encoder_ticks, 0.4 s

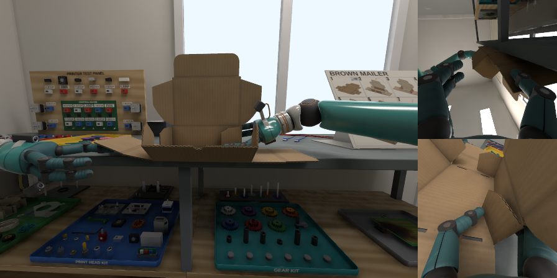R joints 83 49 -38 74 121 -60 2, 635 -33 819, 7 92 -38, 94 7 34, 25, tips 0 -14 144, 12 32 148, -12 23 147. L joints 84 95 -89 98 23 61 -52, 490 245 814, 21 -98 -7, 97 20 13, 86, tips 0 52 146, 12 -51 147, -12 -51 147. Torso joints 316. Base. Head 2 8. Camera 179 3 897, 99 3 -14, 3 -100 0
2988,2603,1620,2885,3429,1369,2069,25,0,-14,144,12,32,148,-12,23,147,3001,3129,1036,3161,2315,2740,1457,86,0,52,146,12,-51,147,-12,-51,147,316,0,0,2048,2071,2139

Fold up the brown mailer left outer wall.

2985,2600,1613,2878,3420,1366,2061,11,0,-17,145,12,23,146,-12,18,146,3119,3235,1079,3388,2123,2402,1612,86,0,52,146,12,-51,147,-12,-51,147,315,0,0,2048,2070,2139
